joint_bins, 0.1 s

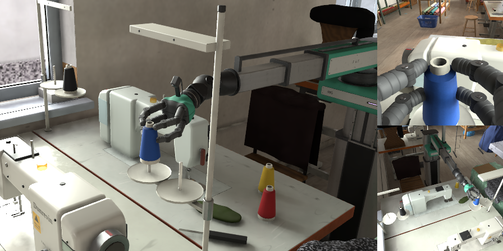R joints 3 177 204 48 -21 41, 1142 10 314, 95 21 -24, 22 -98 0, 24, tips 18 -20 146, 18 20 146, -18 23 146, -18 -23 146. Torso joints 843. Camera 1787 816 735, -64 -67 -37, -73 68 4

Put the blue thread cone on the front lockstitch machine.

128 128 128 129 128 127 19 128 128 128 128 128 128 128 128 128 128 128 128 120
